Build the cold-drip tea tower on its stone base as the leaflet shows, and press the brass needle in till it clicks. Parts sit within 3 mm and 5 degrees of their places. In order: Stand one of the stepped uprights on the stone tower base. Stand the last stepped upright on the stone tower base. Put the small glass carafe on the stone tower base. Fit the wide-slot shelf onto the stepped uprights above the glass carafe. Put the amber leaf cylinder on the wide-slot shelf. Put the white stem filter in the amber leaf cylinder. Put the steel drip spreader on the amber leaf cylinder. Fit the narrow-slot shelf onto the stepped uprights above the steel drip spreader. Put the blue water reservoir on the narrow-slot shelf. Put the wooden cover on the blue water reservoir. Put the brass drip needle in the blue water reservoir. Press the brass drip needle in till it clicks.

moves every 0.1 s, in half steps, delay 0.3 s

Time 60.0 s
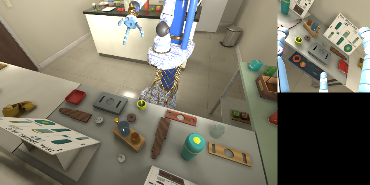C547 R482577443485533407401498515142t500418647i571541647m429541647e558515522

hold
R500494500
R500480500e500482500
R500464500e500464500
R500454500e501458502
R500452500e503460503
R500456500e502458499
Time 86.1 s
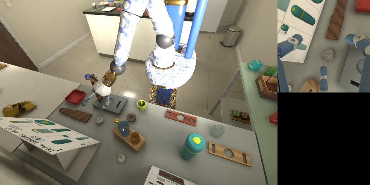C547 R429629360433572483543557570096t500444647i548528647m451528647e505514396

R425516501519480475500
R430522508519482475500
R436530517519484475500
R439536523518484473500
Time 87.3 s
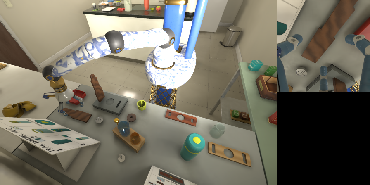C547 R388648368492600496528506596096t500444647i548528647m451528647e469562387

hold
R500498498500500500500
hold
hold
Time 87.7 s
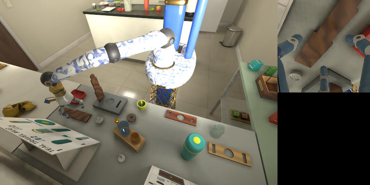C547 R386656369500600500525500597096t500444647i548528647m451528647e463578393

hold
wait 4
R498512500
R496526503
R497536505500502500500
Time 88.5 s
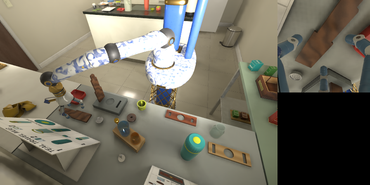C547 R386656369500600500525500597096t500444647i548528647m451528647e462579394

R497536505500502502500
R498532502
R500524500
hold
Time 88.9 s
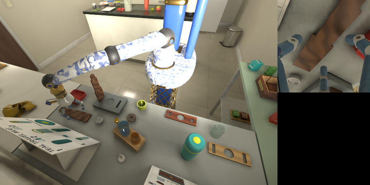C547 R385661370500600500526500597096t500444647i548528647m451528647e461584395

hold
hold
R500502500
hold
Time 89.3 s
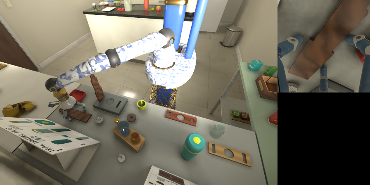C547 R385666370499600501526500596096t500444647i548528647m451528647e461587396

R500500500
hold
hold
Rm501500500
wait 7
R498502500
hold
hold
hold
Rt500505500i495497500m505497500
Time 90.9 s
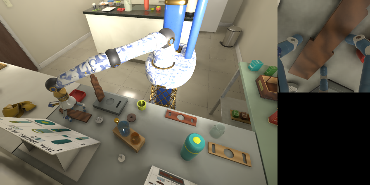C547 R385666370499600501526500597096t500444647i548528647m451528647e461588396

Rt500510500i490494500m510494500
Rt500511500i489494500m511494500
Rt500511500i489494500m511494500
Rt500504500i497498500m503498500
Rt500505499i495496499m506496499
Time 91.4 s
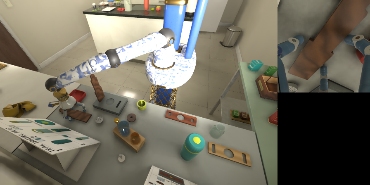C547 R385666370499600501526500596088t500449647i545526646m454526646e461588397

Rt500511498i489492498m513491498
Rt500515497i484489496m517488496
Ri488491497
Rt500520496i490491497m516485495
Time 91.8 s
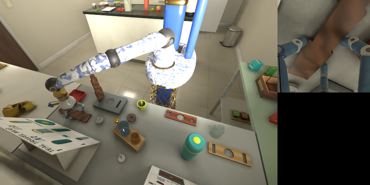C547 R385666370499600500526500596075t500454647i538523646m461523646e461588397

Rt500519496i496491498m510484496
Ri497491499m507483497
Ri498490499m507482497
Rm506481496
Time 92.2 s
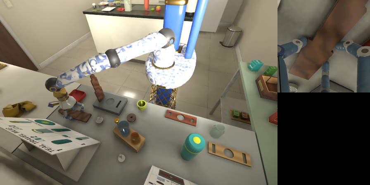C547 R385666370499600500526500597061t500454647i527519645m470523646e461588397

hold
R502502500i500490499m506481496
hold
Ri501490499m505481496
hold
R500492500
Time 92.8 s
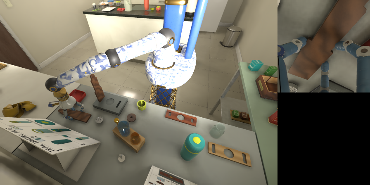C547 R385666370499600500526500597062t500454647i527518645m469522646e461588396

R500476500i502489499m505482496
R502456498499500504500
R504444497498502512500
R510438497497502521500
R516438496496500529500
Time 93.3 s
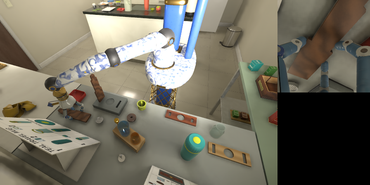C547 R385664370499600500526500596062t500453647i527518645m469521646e461586396

R521444495495500533500
R525448494495500537500
R528454496497500537500
R532458495497500537500
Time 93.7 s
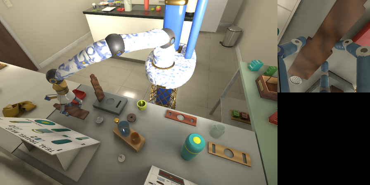C547 R386651369484599497527507596062t500453647i527517645m469521646e472562384

R534462495497498537500
R536464497499496536500
R540466498501496538500
R544466500503496538500
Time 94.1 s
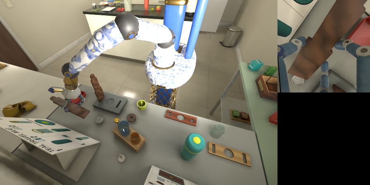C547 R391641368458591494523517596062t500453647i527517645m469521646e487542379

R551466501505496536500
R555468502507496535500e543468506
R563470503509496537500e553480488
R569472504511498537500e559490475
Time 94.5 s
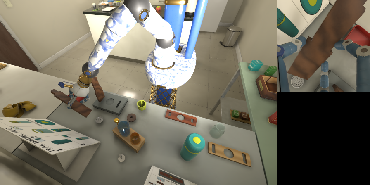C547 R400633368434575493514522597062t500453647i527517645m469521646e498528383

R574472508513502534500e566498468
R578476509513506534500e571510460
R583482512515510534500
R585490516516516530500i503490499m505483497
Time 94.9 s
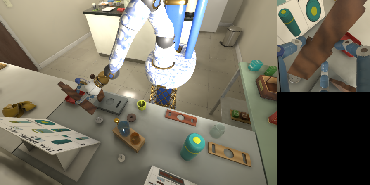C547 R411626368419558494506519598062t500453647i527517645m469520646e508522383

R588496520518520528500
R586506524520522527500
R585516528520524525500
R581526531518526524500
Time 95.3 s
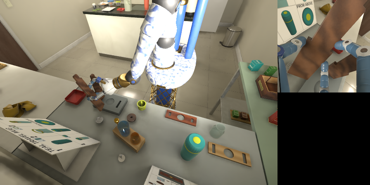C547 R429621371407537503507510599062t500453647i527517645m469520646e524525375

R571532528517526522500
R556536524515526518500
R539540519512522514500
R522540511508516511500
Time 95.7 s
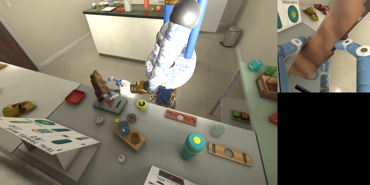C547 R450622377404515524523498597062t500452647i528517645m469520646e537536365

R511534505505510505500
R502518502
hold
hold
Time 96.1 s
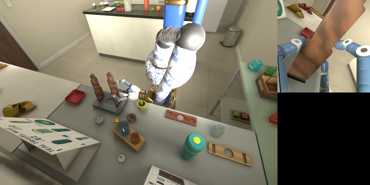C547 R460629382408501538538492592062t500452647i528517645m469520646e541551357

hold
R500502500498500502500
R500506500
R500508498500502502500
R500510498
